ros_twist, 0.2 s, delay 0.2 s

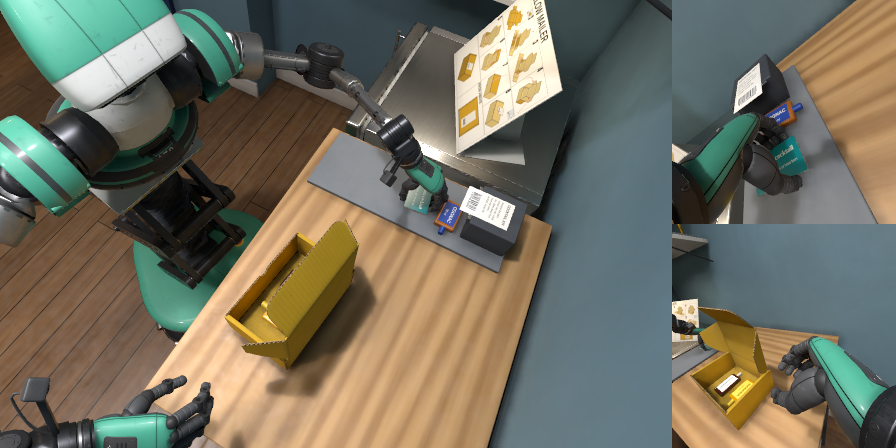R 551 -301 1045, -8 74 -66, 94 28 20, 28, tips 15 25 124, 21 68 125, 4 68 125, -12 69 122, -28 71 109. L 633 329 877, 0 1 -100, -96 -29 0, 58, tips 16 -8 125, 21 -81 125, 4 -82 126, -13 -79 122, -28 -79 109. Base. Camera 742 -258 1724, -24 42 -87, 80 59 6

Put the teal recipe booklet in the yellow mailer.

right_twist: {linear: {x: 0.000, y: 0.000, z: 0.000}, angular: {x: 0.00, y: 0.00, z: 0.00}}
right_gripper: {position: 0.028}
right_thumb: {thumb_x: 0.000, thumb_y: 0.000, thumb_z: 0.000}
right_index: {index_x: 0.000, index_y: 0.000, index_z: 0.000}
right_middle: {middle_x: 0.000, middle_y: 0.000, middle_z: 0.000}
right_ring: {ring_x: 0.000, ring_y: 0.000, ring_z: 0.000}
right_little: {little_x: 0.000, little_y: 0.000, little_z: 0.000}
left_twist: {linear: {x: -0.039, y: -0.055, z: 0.001}, angular: {x: 0.00, y: 0.00, z: -0.09}}
left_gripper: {position: 0.041}
left_thumb: {thumb_x: -0.001, thumb_y: -0.006, thumb_z: -0.002}
left_index: {index_x: 0.002, index_y: 0.014, index_z: 0.003}
left_middle: {middle_x: 0.001, middle_y: 0.013, middle_z: 0.003}
left_ring: {ring_x: 0.000, ring_y: 0.000, ring_z: 0.000}
left_little: {little_x: 0.000, little_y: 0.018, little_z: 0.000}
cmd_vel: {linear: {x: 0.000, y: 0.000}, angular: {z: 0.00}}
